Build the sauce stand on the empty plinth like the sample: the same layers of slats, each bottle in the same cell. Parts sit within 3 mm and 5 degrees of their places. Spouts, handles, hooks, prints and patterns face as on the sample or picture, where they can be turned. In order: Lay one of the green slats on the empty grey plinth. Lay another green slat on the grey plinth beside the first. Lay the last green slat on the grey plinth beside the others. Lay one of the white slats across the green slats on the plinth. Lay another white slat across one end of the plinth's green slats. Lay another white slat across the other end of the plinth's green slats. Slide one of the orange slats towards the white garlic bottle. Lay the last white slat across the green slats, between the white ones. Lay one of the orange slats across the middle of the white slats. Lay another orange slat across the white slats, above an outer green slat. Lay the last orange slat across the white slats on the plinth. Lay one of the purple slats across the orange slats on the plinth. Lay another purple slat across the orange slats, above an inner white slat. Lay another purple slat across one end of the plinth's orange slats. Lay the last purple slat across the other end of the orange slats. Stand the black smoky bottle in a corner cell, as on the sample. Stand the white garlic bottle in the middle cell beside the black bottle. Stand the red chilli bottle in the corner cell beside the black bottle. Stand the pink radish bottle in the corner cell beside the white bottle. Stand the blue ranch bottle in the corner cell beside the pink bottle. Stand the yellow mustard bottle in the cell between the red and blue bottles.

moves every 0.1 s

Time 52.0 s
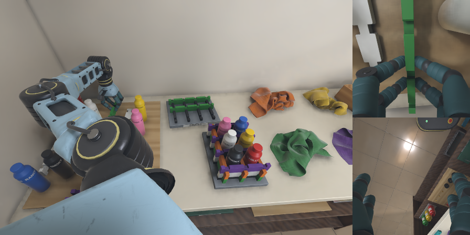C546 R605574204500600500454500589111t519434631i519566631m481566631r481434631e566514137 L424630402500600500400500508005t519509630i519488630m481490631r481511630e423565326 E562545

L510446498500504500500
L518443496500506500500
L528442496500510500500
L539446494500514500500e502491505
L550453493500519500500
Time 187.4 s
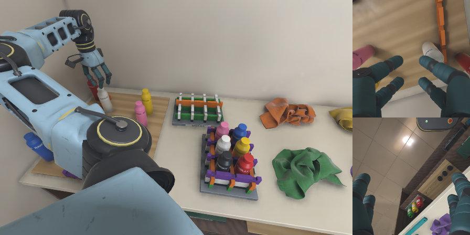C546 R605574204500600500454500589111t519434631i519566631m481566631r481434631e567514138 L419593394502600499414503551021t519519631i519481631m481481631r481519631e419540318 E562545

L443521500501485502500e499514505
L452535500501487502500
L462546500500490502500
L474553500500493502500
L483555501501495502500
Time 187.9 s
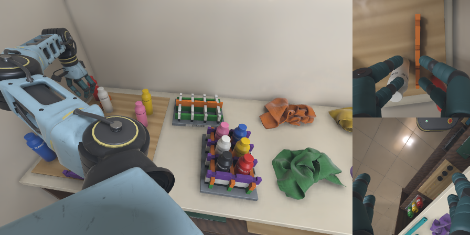C546 R605574204500600500454500589111t519434631i519566631m481566631r481434631e567514138 L400608394501600499406501535021t519519631i519481631m481481631r481519631e419547321 E562545

L491553500
L496547500
L499536499
L500524500
L500513499500500500500
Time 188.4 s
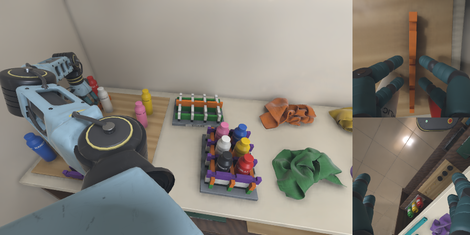C546 R605574204500600500454500589111t519434631i519566631m481566631r481434631e567514138 L397627395500600500405500532021t519519631i519481631m481481631r481519631e420555324 E562545

hold
hold
hold
hold
L500503499
L499507499
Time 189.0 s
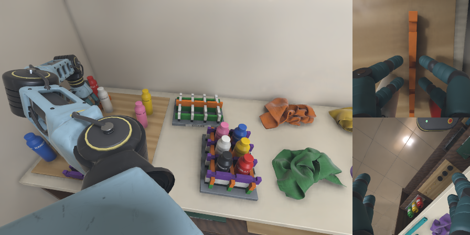C546 R605574204500600500454500589111t519434631i519566631m481566631r481434631e567514138 L397629395500600500405500532021t519519631i519481631m481481631r481519631e420556324 E562545

L499513499
L499517500
L499516499
L500513499
L500507499
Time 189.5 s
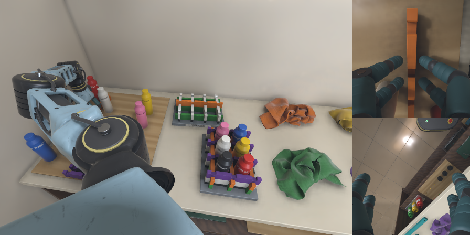C546 R605574204500600500454500589111t519434631i519566631m481566631r481434631e567514138 L397635395500600500405500532021t519519631i519481631m481481631r481519631e422559326 E562545

hold
hold
hold
Lt500494500i500504500m500504500r500496500
hold
Lt500494499i500504500m500504500r500496500
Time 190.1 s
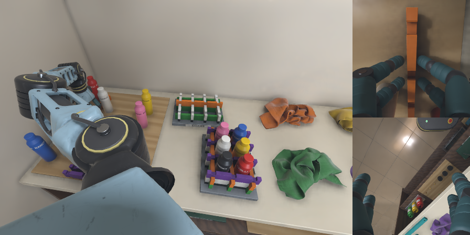C546 R605574204500600500454500589111t519434631i519566631m481566631r481434631e567514138 L397636395500600500405500532015t519514631i519483631m481483631r481517631e422559326 E562545

Lt500494499i500504500m500504500r500496500
Lt500495500i500504500m500504500r500496500
Lt500501500i500501500m500505500r500496500
Li500499500m500499500r500496500
Lt500498500i500501500m500501500r500499500
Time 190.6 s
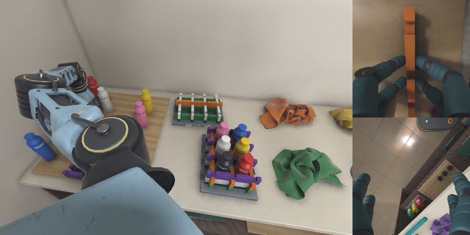C546 R605574204500600500454500589111t519434631i519566631m481566631r481434631e567514138 L397636395500600500405500532011t519512631i519485631m481487631r481513631e422559326 E562545

Lt500485494i500519491m500519491r500482491
Lt500475486i500535478m500535477r500467478
Lt500469479i500543466m500543465r500458466
Lt500471480m500542466r500460467
L500498499
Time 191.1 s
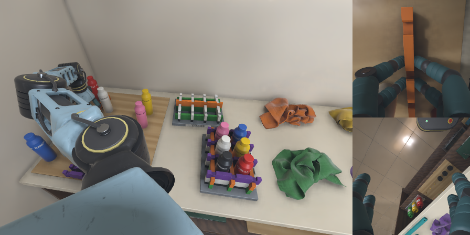C546 R605574204500600500454500589111t519434631i519566631m481566631r481434631e567514138 L397636395500600500405500532005t519508630i519487630m481489630r481510630e422559326 E562545

L500492499t500472481
L500484499e497494495
L500471499e495488492
L500460499e494485491
L501451498
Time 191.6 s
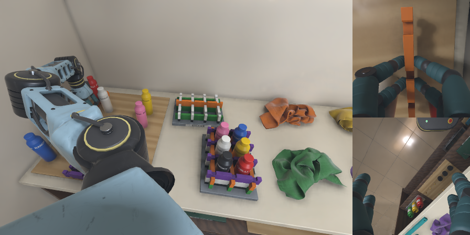C546 R605574204500600500454500589111t519434631i519566631m481566631r481434631e567514138 L397628395500600500405500532005t519508630i519487630m481489630r481510630e420556324 E562545

L502445499
L503442499500501500500
L506440500
L509440500500503500500
L514444501500504500500
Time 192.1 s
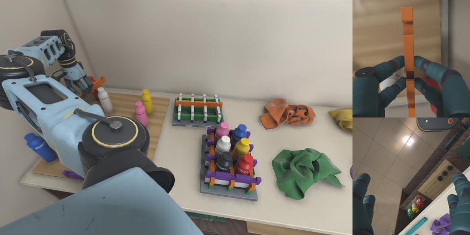C546 R605575204500600500454500589111t519434631i519566631m481566631r481434631e567514138 L398605395500600500406500534005t519508630i519487630m481489630r481510630e419546322 E562545

L522457503500507500500
L530472506500509500500e504491502
L543488510500513500500e504498504
L554499514500517499500
L563505518500520499500
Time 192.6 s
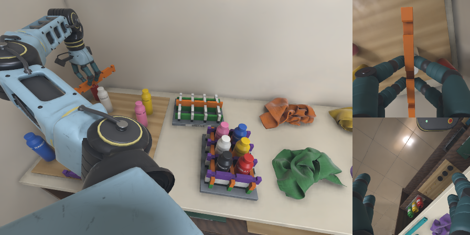C546 R605574204500600500454500589111t519434631i519566631m481566631r481434631e567514138 L412593399499600500412499548005t519508630i519487630m481489630r481510630e421541323 E562545

L566507520500521499500
L567507521500521500500
L567508521500521500500
L568508521501521499500
L568509521501521499500e526515529
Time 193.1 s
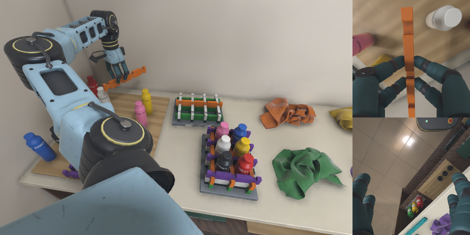C546 R605574204500600500454500589111t519434631i519566631m481566631r481434631e566514138 L441596408499600500431500572005t519508630i519487630m481489630r481510630e429542332 E562545

L567509521501521499500
L566509520500520499500
L564509517500520499500
L562509515500519500500
L558509512501518500500
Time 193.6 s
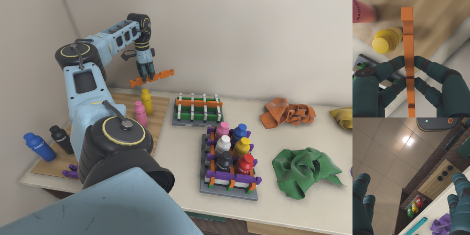C546 R605574204500600500454500589111t519434631i519566631m481566631r481434631e566514138 L469600416500600499456501590005t519508630i519487630m481489630r481510630e444551344 E562545

L556509510501517500500
L556510507501517499500
L557511505501517499500
L561512503501518499500
L564514500501519500500
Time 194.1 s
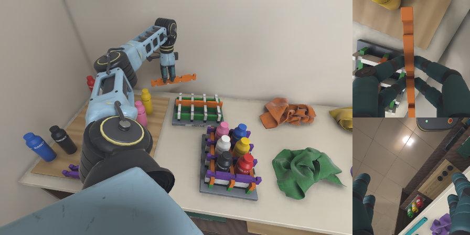C546 R604574204500600500454500589111t519434631i519566631m481566631r481434631e566514137 L493605420500600500480500598005t519508630i519487630m481489630r481510630e461559351 E562545

L566517496501519500500
L564520493501519500500i500543466r500461469
L554523491500516500500
L542525491500512500500
L525523494501507499500
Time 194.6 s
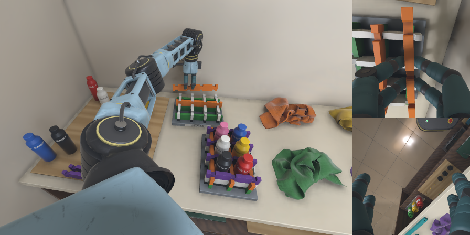C546 R604574204500600500454500589111t519434631i519566631m481566631r481434631e566514137 L518615417500600499505501600005t519508630i519487630m481489630r481510630e479563352 E562545

L512519496
L503511498
hold
L499500499500500500500
hold
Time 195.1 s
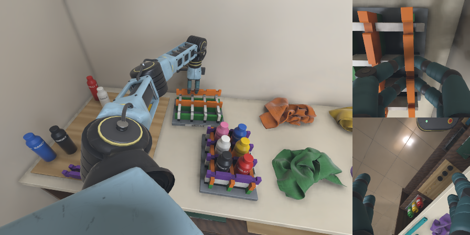C546 R604574204500600500454500589111t519434631i519566631m481566631r481434631e566514137 L521620417500600500508500600005t519508630i519487630m481489630r481510630e481565352 E562545

L499499498
hold
hold
hold
hold
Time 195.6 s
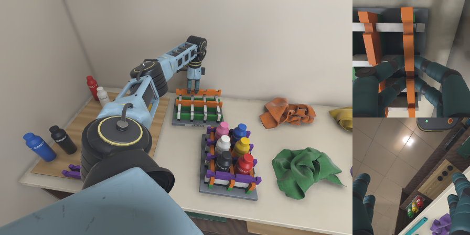C546 R604574204500600500454500589111t519434631i519566631m481566631r481434631e566514137 L521620417500600500508500600005t519508630i519487630m481489630r481510630e480565352 E562545

L500500499499502500500
L501502499499503499500
L501504499499504499500
L501506499499503499500
L500508499499502500500
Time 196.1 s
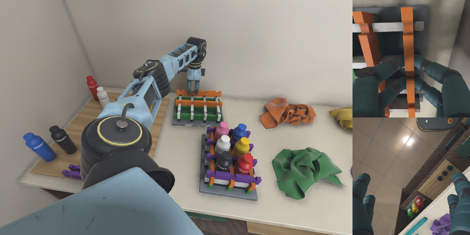C546 R604574204500600500454500589111t519434631i519566631m481566631r481434631e566514137 L522622417501600498512502599005t519508630i519487630m481489630r481510630e482566351 E562545

L500510498
L499510498
L499510498
hold
hold
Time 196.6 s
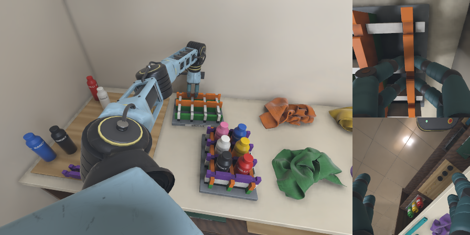C546 R604574204500600500454500589111t519434631i519566631m481566631r481434631e566514137 L522626417501600498512502599005t519508630i519487630m481489630r481510630e484567351 E562545

hold
Lt500473482i500543465m500542466
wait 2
Lt500485492i500525486m500525486r500477487
Lt500499500i500499500m500499500r500499500
Lt500502500i500498500m500498500r500502500
Lt500504500i500496500m500496500r500504500
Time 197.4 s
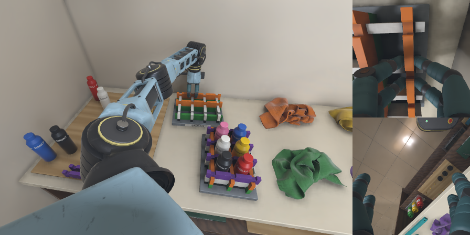C546 R604574204500600500454500589111t519434631i519566631m481566631r481434631e566514138 L522626417501600498512502599009t519510630i519485631m481486631r481511630e484567351 E562545

Lt500508500i500495500m500495500r500506500
Lt500509500i500494500m500494500r500507500
Lt500506500i500498500m500497500r500505500
Lt500502500
L500496498t500500501r500501501
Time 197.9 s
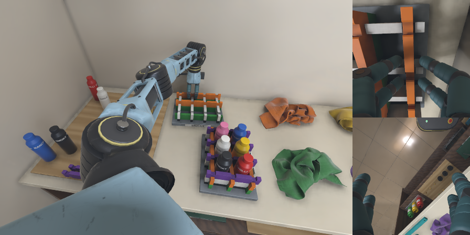C546 R604574204500600500454500589111t519434631i519566631m481566631r481434631e566514137 L522626417501600498512502599023t519519630i519480631m481481631r481519630e484567351 E562545

L500492499
L500482499
L499469498
L499457497
L497449495
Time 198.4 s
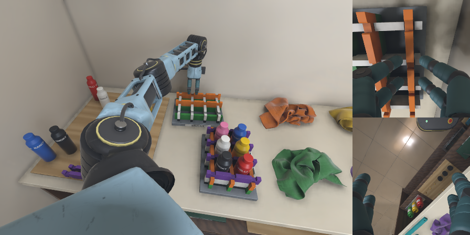C546 R604574204500600500454500589111t519434631i519566631m481566631r481434631e566514137 L522617417501600498512502599022t519519631i519480631m481481631r481519631e483564352 E562545

L497448493
L497454492
L497466493
L498481493
L498492495
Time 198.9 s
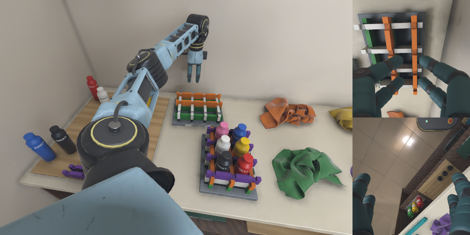C546 R604574204500600500454500589111t519434631i519566631m481566631r481434631e566514138 L521600415501600498512502599022t519519631i519480631m481481631r481519631e479559353 E562545

L499499496
L499499497
L499495498
L499493498
L500494498
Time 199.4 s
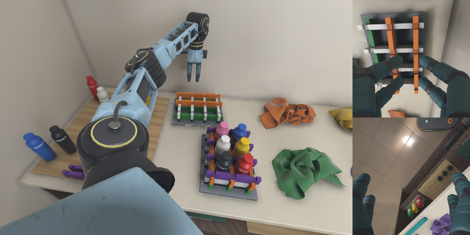C546 R604574204500600500454500589111t519434631i519566631m481566631r481434631e566514137 L521599414501600498512502599022t519519631i519480631m481481631r481519631e479559352 E562545

hold
hold
L499499499
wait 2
B500500501
B502497507
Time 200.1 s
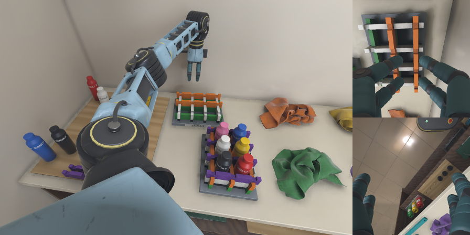C546 R604574204500600500454500589111t519434631i519566631m481566631r481434631e566514137 L521598414501600498512502599022t519519631i519480631m481481631r481519631e479558353 E562545

B507492517
B512487530
B516483542
B520479553
B524475561
